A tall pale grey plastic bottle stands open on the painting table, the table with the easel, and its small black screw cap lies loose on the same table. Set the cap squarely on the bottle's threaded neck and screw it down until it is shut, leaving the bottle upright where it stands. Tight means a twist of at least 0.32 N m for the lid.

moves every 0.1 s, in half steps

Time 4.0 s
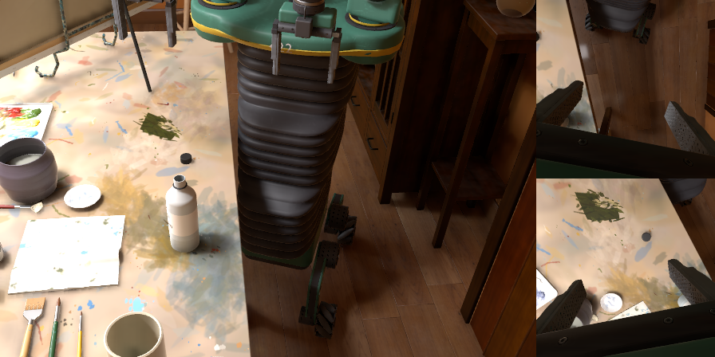C539 R435652557500600500597500475110e471548617 L524657529500600500597500474110e562549585

R501498502 L501498502
R503502501500496500500 L500502500502494499500
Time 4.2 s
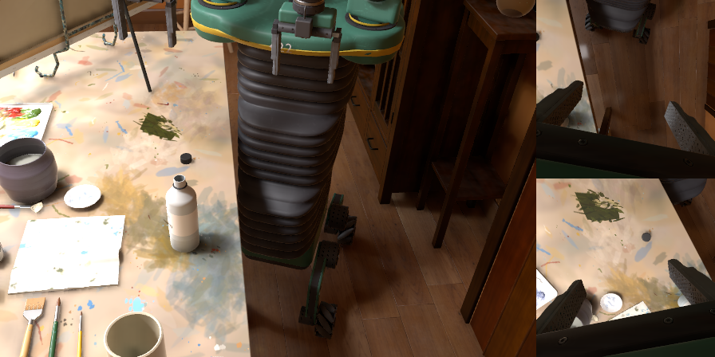C539 R435653557500600500597500475110e471548617 L524657529500600500597500475110e562549585

R505508502500492500500 L496510497508488498500
R509518500500484500500 L490522494515476498500
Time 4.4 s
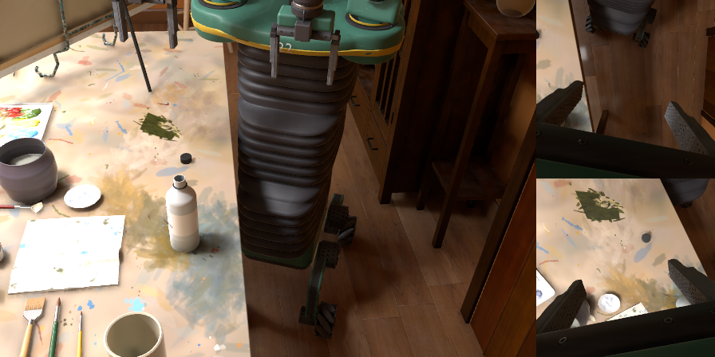C539 R436654557500600500598500479110e470548616 L523658529501600504598500481110e560549583

R510528497500478500494 L483532491521466497500
R511536496500472500500 L477538488526458497500
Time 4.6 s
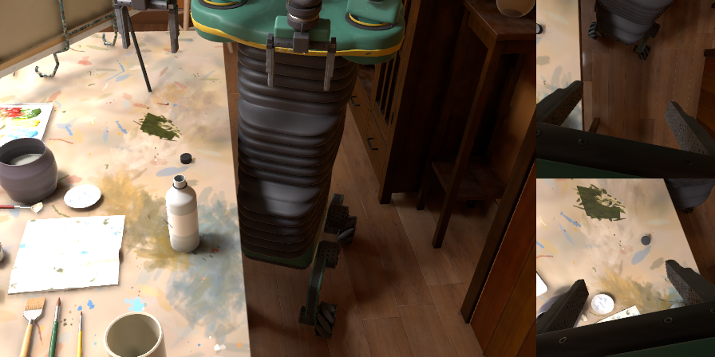C539 R437658557500600500599500488104e470548615 L521663528501599513600500495110e557552576

R514544497498464501493 L472540486528454500500
R517548497498460501500 L468540484530452504500
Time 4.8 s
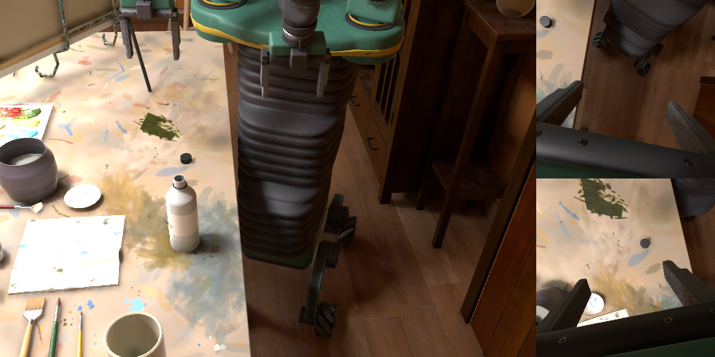C539 R438663556500600500600500503097e469548613 L517667526497597524599500513110e553555568

R518548499500460500493 L468540484529452507500
R517550497500460500500 L464538481528452509500
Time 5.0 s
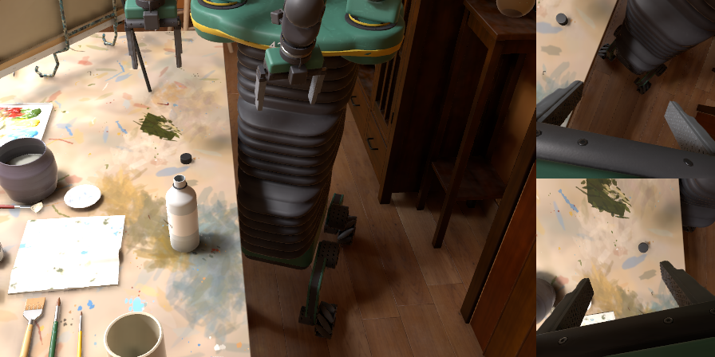C539 R440669556500600501598500518090e467549609 L514672524490594533595499530110e550560559

R517550497500460500492 L462536478527450512500
R517550497498460501500 L459534475527450515500
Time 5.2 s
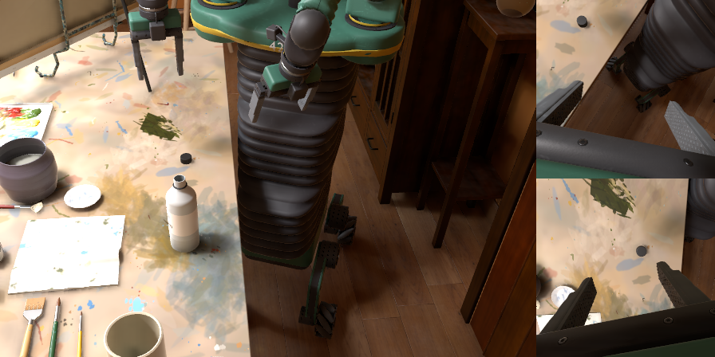C539 R442675555500600501595500532082e466550605 L509676521479589540588499548110e549566552

R517550497498460501493 L458532473524452519500
R517550497498460501500 L456530470522452520500
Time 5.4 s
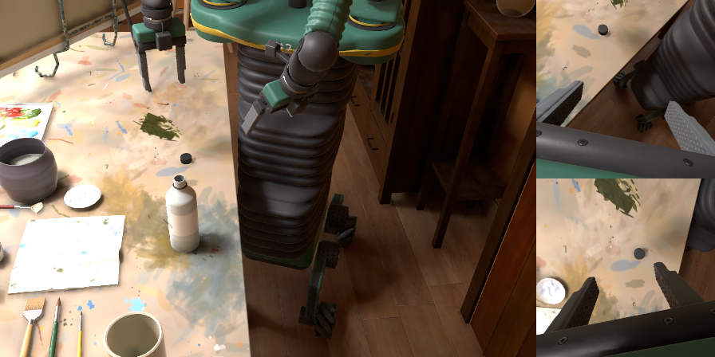C539 R443681555500600500589500546075e464551601 L504680518466583543578499562110e550571545

R517550497500460500493 L455530468522450522500
R516550496500460500500 L454528464518450524500
